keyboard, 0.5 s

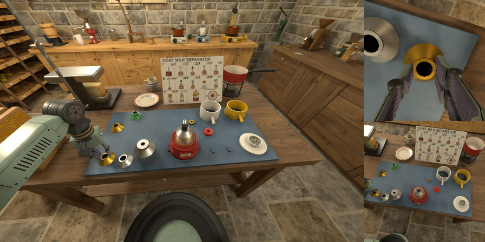R -343 477 272, 0 100 0, -94 0 -35, 33. Base. Head -5 45. Camera 530, 0 71 71, 100 0 0

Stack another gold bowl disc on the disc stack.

> d6 r34 w1 x32
